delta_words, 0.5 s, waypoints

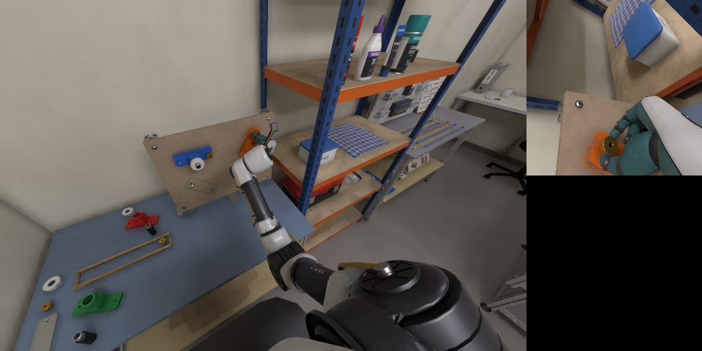R -22 363 648, -49 0 87, 76 50 42, 12, tips 14 28 125, 15 65 125, 7 44 73, -9 40 66, -21 40 60. Base. Head -30 42. Camera 1544, 0 67 74, 100 0 0

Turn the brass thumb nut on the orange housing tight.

R right 0 close 6t484505500i516496500m500500500r500500500l500500500 B500500500
